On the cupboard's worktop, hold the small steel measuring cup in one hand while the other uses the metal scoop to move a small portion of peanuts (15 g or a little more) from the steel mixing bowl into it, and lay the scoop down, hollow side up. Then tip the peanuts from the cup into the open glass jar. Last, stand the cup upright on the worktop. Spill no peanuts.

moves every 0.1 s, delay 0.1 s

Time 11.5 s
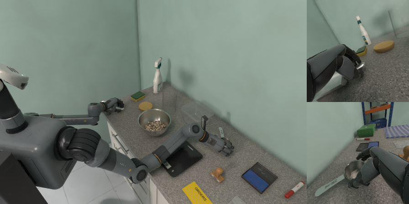C537 R601708423561567543560497420077t517499624i528592625m506594625r483594621e485697373 L444713507539585535467549419022t517474623i525434624m506436625r486436621e332683440

Rt500499500i500499500m500495500r500495500 Lt499499500i500504500m500505500r500505500
Rm500495500r500495500 Lt500501500i500502500m500500499r500505500
Rm500495500r500495500 Lt501487497i500505498m500504498r500503500
Rt500503500i500497500m500499500r500496500 Lt503473491i499511496m500506497r500504499
Rt500513501i499492501m500498500 Lt504464485i499516493m500510496r500504498
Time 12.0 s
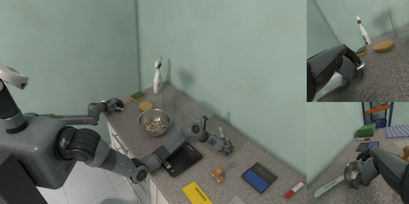C537 R601708423561567543560497420075t517498624i528591624m506588625r484586621e485697373 L444713507539585535467549419018t517473623i525438624m506439624r486442622e332683440

Rt500521501i499488501m500496500 Lt504467486r500505498
Rt501523500i499487500m500494499 Lt504467486i499518493m500511495r501507497
Rm500493499r500499500 Lt504468487r500506497
Ri499486500
Rt502520500m500492499 Lr500505498
